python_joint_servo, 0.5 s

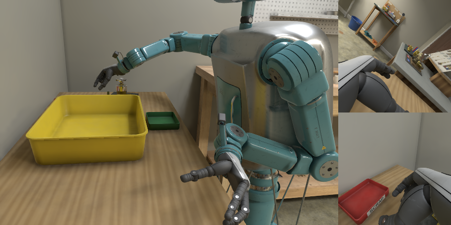R joints 110 75 -108 113 30 -61 141, 618 -414 101, 61 27 -75, 40 -92 0, 30, tips 16 15 124, 15 78 126, 7 44 74. L joints -19 -1 -6 144 105 74 -22, 362 399 78, 88 46 -13, 47 -87 17, 96, tips 15 12 123, 21 -106 124, 4 -106 125. Torso joints 169. Base. Camera 522 797 390, -18 -93 -33, -98 18 4
right.servo_j([1.912, 1.304, -1.888, 1.980, 0.530, -1.070, 2.464])
right.gripper.move(0.030)
right.move_thumb(0.016, 0.015, 0.124)
right.move_index(0.015, 0.078, 0.126)
right.move_middle(0.007, 0.044, 0.074)
left.servo_j([-0.328, -0.011, -0.103, 2.508, 1.836, 1.289, -0.380])
left.gripper.move(0.096)
left.move_thumb(0.015, 0.012, 0.123)
left.move_index(0.021, -0.106, 0.124)
left.move_middle(0.004, -0.106, 0.125)
torso.move(0.169)
base.move(0.000, 0.000, 0.000)

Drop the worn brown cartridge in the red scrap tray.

right.servo_j([1.885, 1.459, -1.873, 2.187, 0.473, -1.130, 2.480])
right.move_index(0.016, 0.078, 0.126)
right.move_middle(0.007, 0.044, 0.073)
